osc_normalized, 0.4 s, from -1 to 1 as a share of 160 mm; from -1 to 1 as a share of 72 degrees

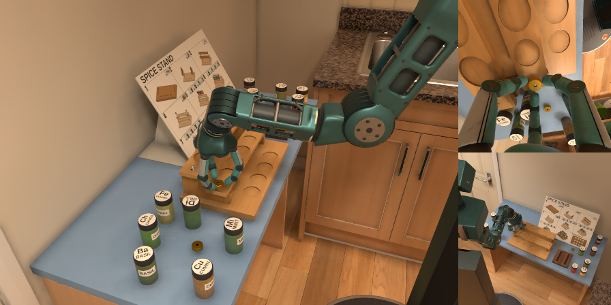R 501 -109 88, -1 -1 -100, -42 91 0, 30, tips 0 -23 152, 21 12 153, -20 12 153. Base. Camera 446 626 680, 3 -82 -57, -100 -2 -3

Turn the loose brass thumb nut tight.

[-0.003, 0.000, -0.041, 0.000, 0.000, 0.000, 0.59, 0.000, 0.000, 0.000, 0.000, 0.000, 0.000, 0.000, 0.000, 0.000, 0.000, 0.000, 0.000]
